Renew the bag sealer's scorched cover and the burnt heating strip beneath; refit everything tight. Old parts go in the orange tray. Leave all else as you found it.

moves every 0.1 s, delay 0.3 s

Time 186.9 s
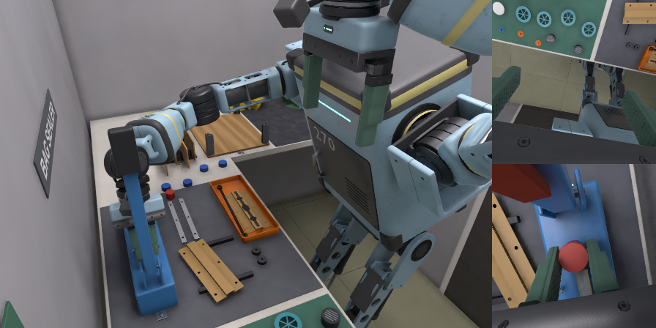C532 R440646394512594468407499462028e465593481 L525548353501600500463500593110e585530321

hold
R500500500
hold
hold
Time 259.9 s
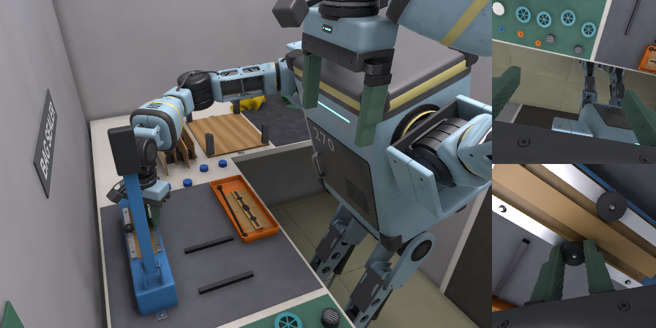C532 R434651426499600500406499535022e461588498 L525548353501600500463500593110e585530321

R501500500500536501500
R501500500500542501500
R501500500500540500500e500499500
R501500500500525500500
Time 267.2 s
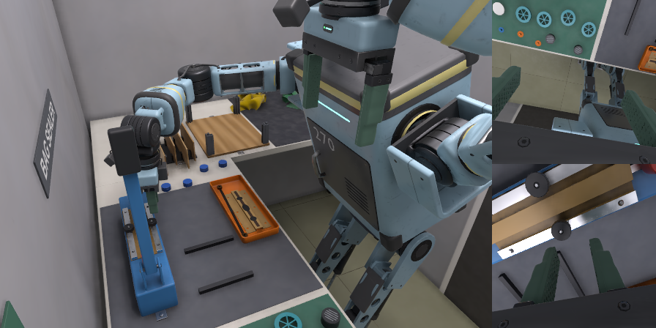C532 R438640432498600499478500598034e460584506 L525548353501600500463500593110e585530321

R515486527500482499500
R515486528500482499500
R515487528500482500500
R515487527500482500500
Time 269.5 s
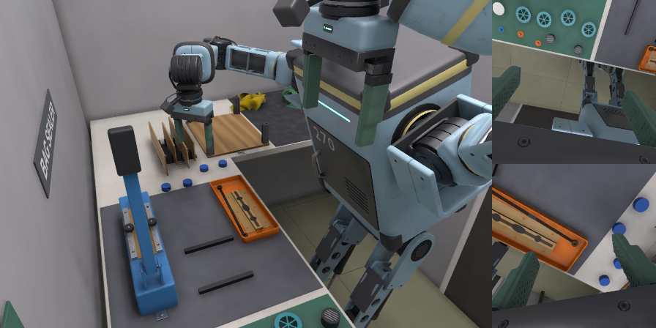C532 R461619475500600500408500539080e473575550 L525548353501600500463500593110e585530321

done
